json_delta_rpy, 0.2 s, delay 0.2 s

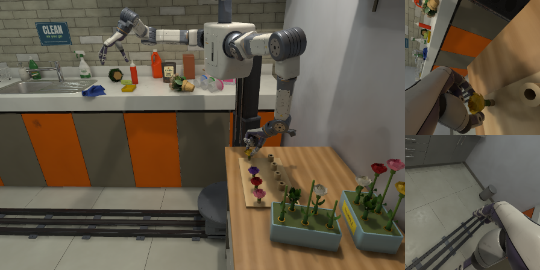R 617 -96 440, 0 0 -100, 100 0 0, 96, tips 15 -12 123, 21 106 124, 4 106 125, -13 107 122, -28 104 102. L 115 408 61, 47 -5 -88, 10 100 0, 20, tips 15 -23 124, 15 -72 125, 6 -44 69, -10 -40 61, -21 -39 56. Camera 708 1282 670, -33 -83 -45, -92 38 -2

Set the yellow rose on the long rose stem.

{"left": {"position": {"x": 0.0, "y": 0.0, "z": 4.5}, "grip": 0.05, "middle": {"middle_x": 0.0, "middle_y": 0.0, "middle_z": -0.9}, "ring": {"ring_x": 0.1, "ring_y": -1.0, "ring_z": -1.7}, "little": {"little_x": 0.0, "little_y": -0.6, "little_z": -1.3}}}
